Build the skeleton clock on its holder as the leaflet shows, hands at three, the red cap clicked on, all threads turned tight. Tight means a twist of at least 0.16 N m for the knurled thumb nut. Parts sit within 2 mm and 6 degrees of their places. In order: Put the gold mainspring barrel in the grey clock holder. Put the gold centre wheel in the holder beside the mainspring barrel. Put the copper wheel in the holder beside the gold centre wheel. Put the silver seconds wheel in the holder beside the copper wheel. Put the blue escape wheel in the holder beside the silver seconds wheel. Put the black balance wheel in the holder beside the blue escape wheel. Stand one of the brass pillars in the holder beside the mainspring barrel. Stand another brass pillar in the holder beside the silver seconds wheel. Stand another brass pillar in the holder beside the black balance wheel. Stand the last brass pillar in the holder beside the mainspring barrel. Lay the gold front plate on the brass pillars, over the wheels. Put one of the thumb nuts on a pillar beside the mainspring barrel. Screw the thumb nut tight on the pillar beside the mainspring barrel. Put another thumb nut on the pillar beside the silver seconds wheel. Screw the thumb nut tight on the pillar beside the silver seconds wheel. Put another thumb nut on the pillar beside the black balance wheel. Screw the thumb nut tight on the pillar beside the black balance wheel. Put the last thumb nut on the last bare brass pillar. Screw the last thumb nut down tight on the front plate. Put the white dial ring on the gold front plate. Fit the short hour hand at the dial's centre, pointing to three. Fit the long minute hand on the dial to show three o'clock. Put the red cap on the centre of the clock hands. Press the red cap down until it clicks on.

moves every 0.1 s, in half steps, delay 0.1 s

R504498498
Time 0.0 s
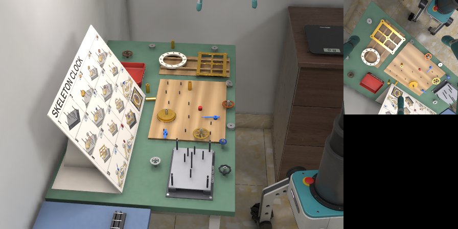C541 R536663576500600500506500400175t500404700i583548700m417548700e580604652

B499505503
B497518509
B494534516
B492547522
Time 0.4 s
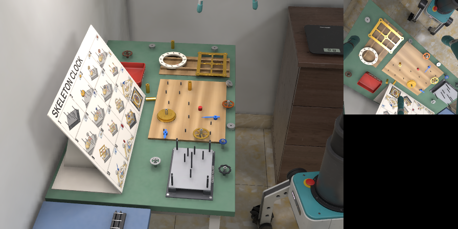C541 R537664572500600499507499400175t500404700i583548700m417548700e579604649

B491551524
R502494485 B492546522
B495532516
hold
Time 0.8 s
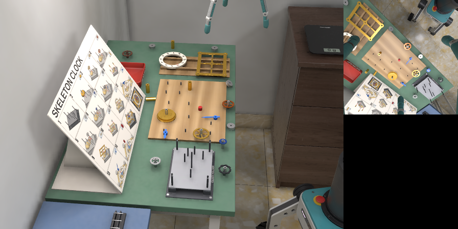C541 R540663541500600501514501401175t500404700i583548700m417548700e576603623

hold
hold
hold
hold
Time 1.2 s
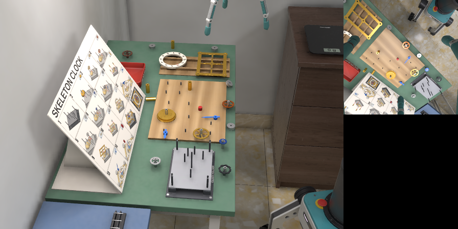C541 R539663543500600499514499401175t500404700i583548700m417548700e577605623

hold
hold
hold
hold
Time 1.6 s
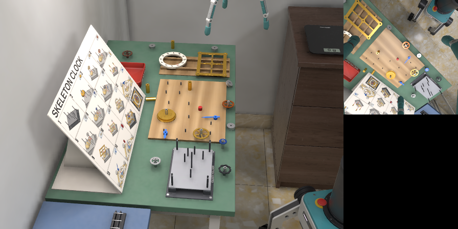C541 R539663542500600500515500401175t500404700i583548700m417548700e576604621

hold
hold
R498504496t500505500i495497500m505497500 B500500500
R493510493t500511500i491495500m509495500
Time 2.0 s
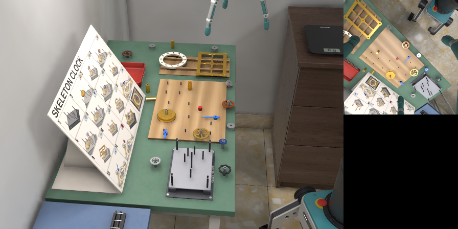C541 R539663542500600500515500401175t500404700i583548700m417548700e576604621

R484520488t500512500i490494500m510494500
R476528485t500511500i490495500m509495500
R467538485t500511500i490495500m510495500
R461548483t500511500i491495500m509495500
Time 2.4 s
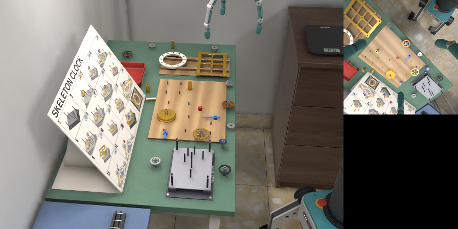C541 R536667540500600500515500401149t500419700i570541700m430541700e575604619

R454556479t500511500i491494500m509494500
R449564476t500511500i491494500m509494500
R443568474t500511500i491494500m510494500
R441570473t500511500i490495500m510495500
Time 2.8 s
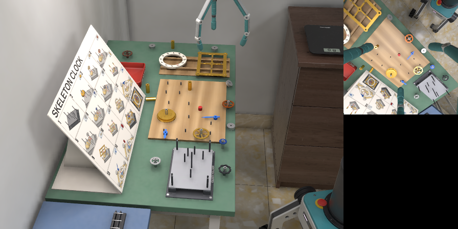C541 R528676537500600500515500401121t500434700i558533700m442533700e570607616

R440570475499498502500t500511500i490495500m510495500e467520470
R441570473t500511500i490495500m510494500e464524466
R440572475t500512500i490494500m510494500e465522465
R441572473t500512500i490494500m510494500e462532463
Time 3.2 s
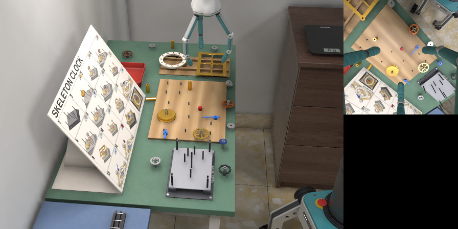C541 R518688533501600500515499401093t500448700i546527700m454526700e564610610

R440572475t500512500i490494500m510494500
R441570473t500512500i490494500m510494500
R441570473t500512500i490494500m511494500
R441572473502498501500t500513500i489494500m511494500
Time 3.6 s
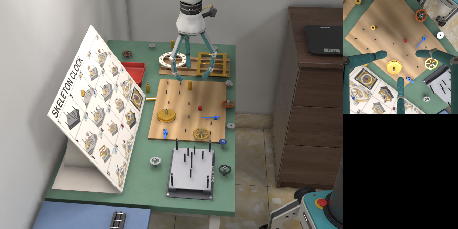C541 R508700529501600500515499401063t500464700i533519700m467519700e557615603

R441570473t500513500i489494500m511494500
R443568474t500513500i489494500m511494500
R448560478t500506500i490494500m510494500
R456554480t500504500i495497500m505497500
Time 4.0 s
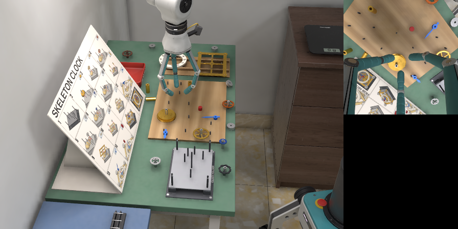C541 R498712525501600500516500401031t500481700i520512700m480512700e551621595

R464544482t500503499i498499499m502499499
R469538486t500501500i498499500m501499500
R477526488
R484520492
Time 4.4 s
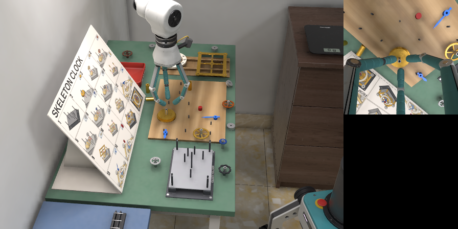C541 R491720522501600500516500401023t500483699i516509699m484509699e547626589

R493510493499500502500
hold
hold
hold
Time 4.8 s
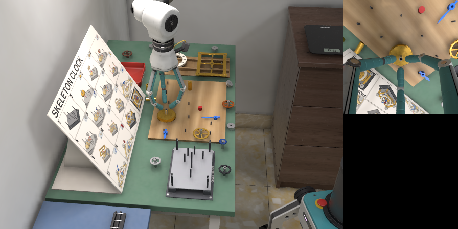C541 R490722521500600500516500401022t500483700i514509700m485509700e546628587

hold
hold
R504496498
R504494498
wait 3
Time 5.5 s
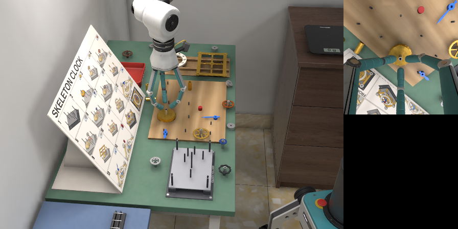C541 R490722521500600500516500401022t500483700i514509700m485509700e547628587

R504504500
R504512500
R504522500
R504526500
R503526499
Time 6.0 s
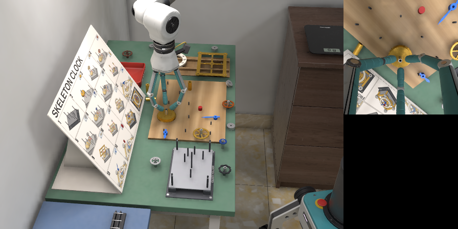C541 R490724522500600500516500401022t500483700i514509700m485509700e547629587

R503520499
hold
hold
hold
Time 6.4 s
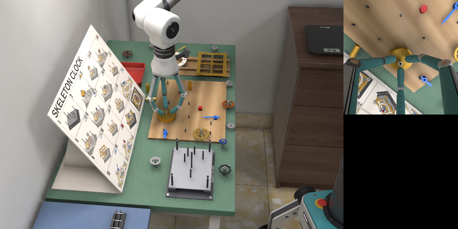C541 R490728522500600500516500401022t500483700i514509700m485509700e546631587

hold
Rt500506500i495497500m505497500
hold
Rt500506500i495497500m505497500
Rt500506500i495497500m505497500
Rt500506500i495497500m505497500
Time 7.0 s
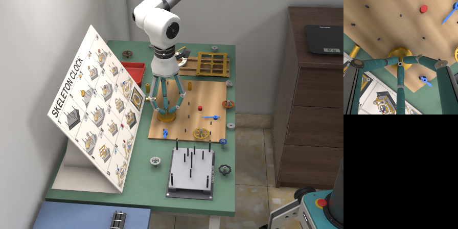C541 R490728522500600500516500401010t500489700i510506700m490506700e546631587

Rt500501500i495497500m501499500
Rt500504498i496497498m505497498
Rt500508496i491494495m510494495
hold
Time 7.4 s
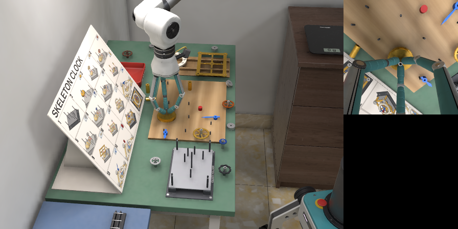C541 R490728522500600500516500401005t500491700i507504700m491505700e546631587

Rt500508497
R502490497
R502476497
R505456484
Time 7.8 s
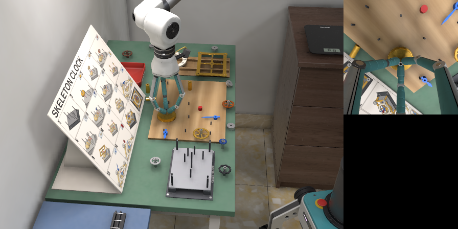C541 R490728522500600500516500401004t500492699i507504699m492505700e546631587

R510434464e497466482
R518420433500498500500
R527414399t500509497i490494496m510493496
R533418374500496500500i489493495m511492495
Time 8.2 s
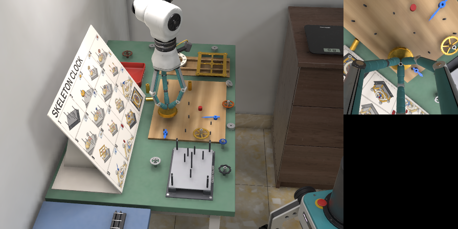C541 R492718516500600500517500401004t500492699i507504699m492505700e546626585

R537424359t500511497i488492495m512492495
R539432353500496500500
R541438349
R541444345500496500500t500510496m512491495
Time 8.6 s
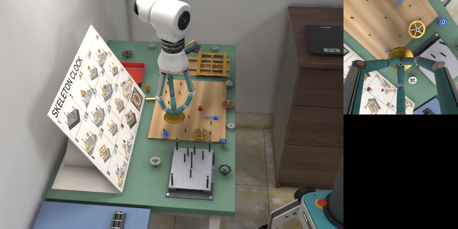C541 R497706493500600500519500402004t500492700i506505699m492505700e543620571

R542452343
R540472346499496502500
R537500359
R531534385
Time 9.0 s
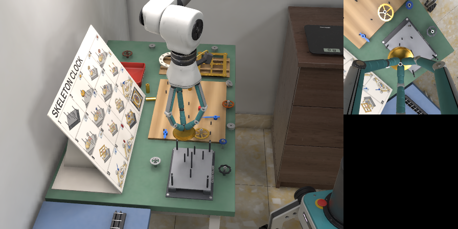C541 R503699468500600500520500402004t500492700i506504699m492504700e542618550

R522564418500498500500
R514574450i490491495
R509570477
R505550491
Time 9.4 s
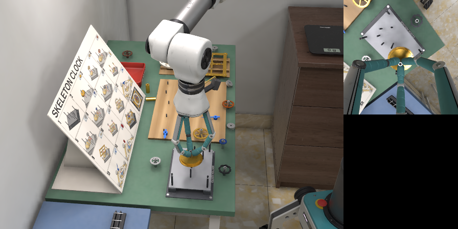C541 R507709455501600500521500402004t500492700i506504699m492504700e543623536

hold
hold
hold
hold
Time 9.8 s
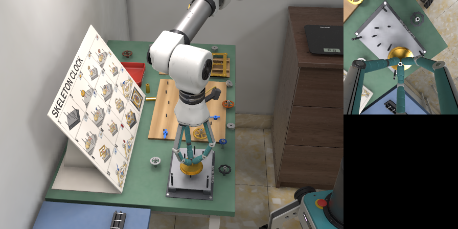C541 R507714454500600500521500402004t500492700i506504699m493504700e542627535

R503502499501500503500
R502506501501500506500
R503510502
R502510501
R503512499
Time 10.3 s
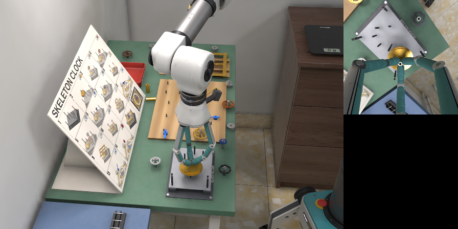C541 R507715454498600500522501402004t500492700i506504699m493504700e542626535

R503516499
R504524498i490491495m511491495
R504530498
R503530499
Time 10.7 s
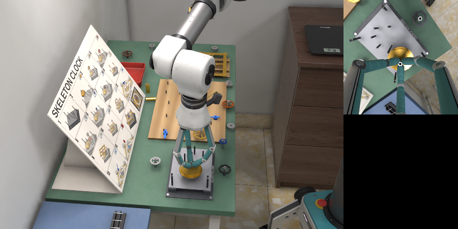C541 R507718455498600500521501402004t500492700i506504699m493504700e542628535

R503526499
R503516499e500508493
hold
hold
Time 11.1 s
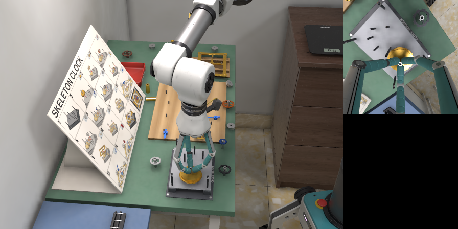C541 R507723455498600501521501402004t500492699i506503699m492504700e542630535

hold
hold
R503500499t500505498i495496498m506496497
Rt500499500i500500501m501500500
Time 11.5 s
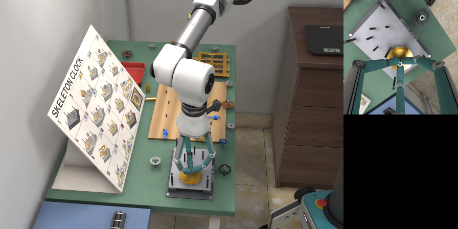C541 R507723454498600501521501402004t500492699i507503699m492504700e542630534

Ri501500500m499500500
R501496498t500499500i501501500m499501500
R501486498t500498500i502501499m498501500
R503472499t500497500i502501500m498501500
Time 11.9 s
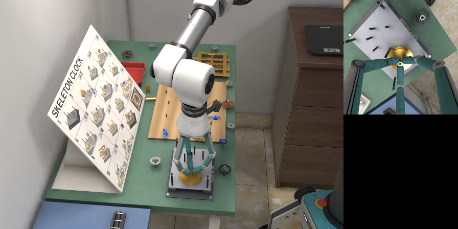C541 R507724455498600501521501402008t500490700i508504700m490505700e542630534

R503450502t500494500i506504500m495503500
R504432509
R504420528
R508424552
